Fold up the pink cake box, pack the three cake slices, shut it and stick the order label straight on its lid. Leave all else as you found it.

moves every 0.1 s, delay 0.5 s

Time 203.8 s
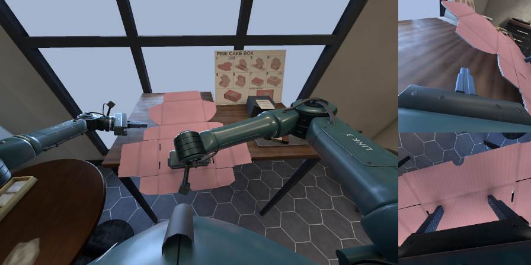C541 R491604324495590542401500488104e567546318 L438597376586534537540500408000e390554283 E494542

R500487510509493503500 L504500502
R502484519516490504500
R504484527520488505500
R504490529519490505500
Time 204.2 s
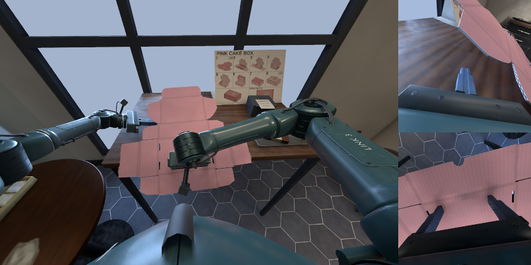C541 R491604324495590543401501488104e567546318 L450597381587534536539500408000e397554289 E494542

R504499528516493504500
R502508519509496503500
R501514509
R500517503
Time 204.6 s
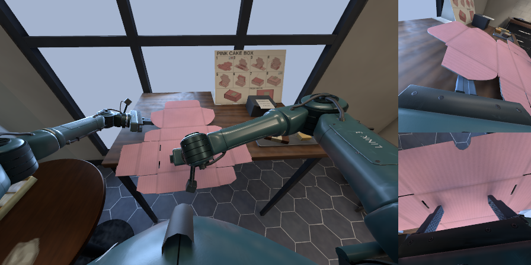C541 R492598330486581557403499477104e571543317 L452597382587534536539500408000e399554290 E494542

R500517501 L502498501501501498500
R500516499 L510491502503506491500
R501515498 L517484502505510485500
L518476496505512482500
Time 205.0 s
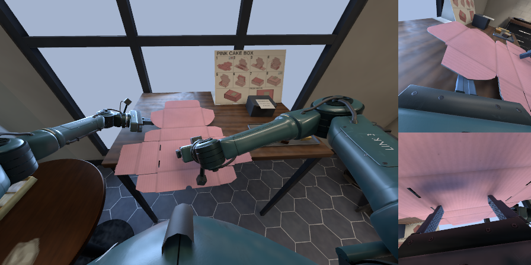C541 R493598340476568569405500467104e578544315 L452597382587534536539500408000e398554290 E494542

L516469488505512483500
L512469483503508489500
L509471480501505494500
L506472476
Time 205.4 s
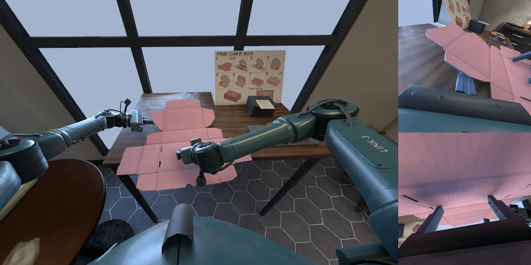C541 R493600342476566572406501467104e578546316 L453596382590528534536500407000e402557292 E494542

L505473469500501499500e458483473
L505475462e459483469
L506481458e464488467
L507488455e469492466
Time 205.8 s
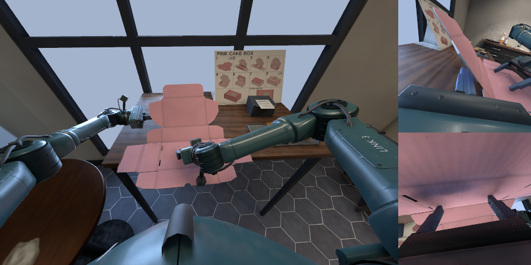C541 R493600342476565572406501467104e578546316 L459582376598505521521500402000e406559294 E494542

L507495453e474495467
L508500453e478498467
L507508456e483500471
L507510466
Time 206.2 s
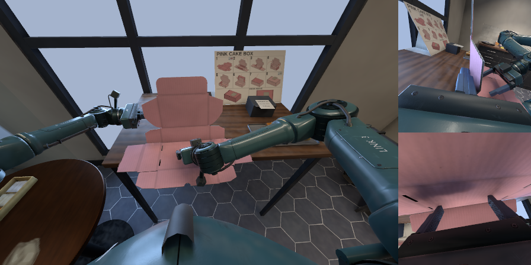C541 R493600342476565572406501467104e578546316 L461571362598504520520500402000e388553282 E494542

hold
L501500507
L497494533
L495496551
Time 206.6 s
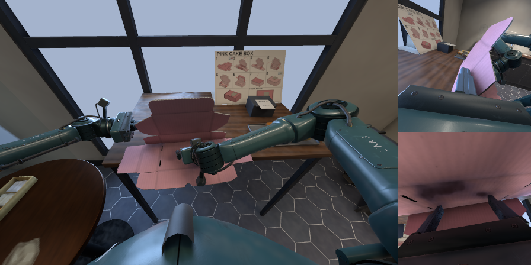C541 R493600342476565572406501467104e578546316 L463570344598504520520500402000e376551267 E494542

L494502557
L493509556e532505540
L493518551e536508538
L490525544e539512534
